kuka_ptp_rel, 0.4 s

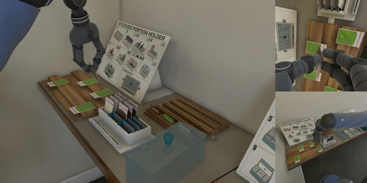R joints 142 19 -107 105 -69 37 -8, 671 63 167, 19 12 -97, -97 -14 -21, 0, tips 0 -12 175, 15 11 177, -15 8 177. Torso joints 279. Base. Camera 343 -853 518, 45 78 -44, 86 -50 -1

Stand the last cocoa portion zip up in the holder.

PTP_REL {A1 2.56, A2 7.15, A3 -4.25, A4 1.60, A5 -2.37, A6 5.47, A7 -10.11}
